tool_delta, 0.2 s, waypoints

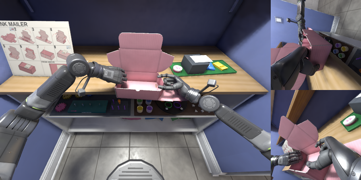R 127 349 358, -99 8 10, 10 -2 100, 40, tips 24 8 125, 19 84 126, 6 43 73, -10 40 65, -21 39 58. L -88 375 395, 14 77 63, -97 -3 25, 3, tips 16 -39 123, 21 -58 125, 4 -56 123, -12 -55 120, -27 -58 109. Base. Head 0 40. Camera 1267, 0 75 66, 100 0 0

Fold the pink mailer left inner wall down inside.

R490498503501499502502t491499500i496503499m500500500r500500500l501500500 L513498515500501501497t501480492i499512496m500502500r500500501l500500500 B500500500
